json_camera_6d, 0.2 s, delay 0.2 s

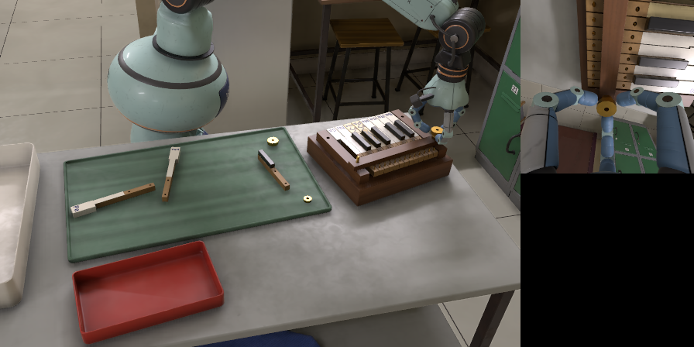R 398 -88 1274, -1 78 62, -1 -62 78, 30, tips 0 -23 133, 20 11 133, -19 11 132. Base. Camera 818, 1 -78 -63
{"arm": {"position": [0.398, -0.088, 1.274], "rotation": [-1.000, 0.000, -0.019, -0.014, -0.625, 0.781], "gripper": 0.030, "thumb": [0.000, -0.023, 0.133], "index": [0.020, 0.011, 0.133], "middle": [-0.019, 0.011, 0.132]}, "base": [0.000, 0.000, 0.000]}

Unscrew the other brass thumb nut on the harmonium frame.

{"arm": {"position": [0.398, -0.088, 1.274], "rotation": [-0.683, -0.464, 0.564, 0.730, -0.422, 0.538], "gripper": 0.030, "thumb": [0.000, -0.024, 0.132], "index": [0.020, 0.012, 0.133], "middle": [-0.019, 0.011, 0.132]}, "base": [0.000, 0.000, 0.000]}
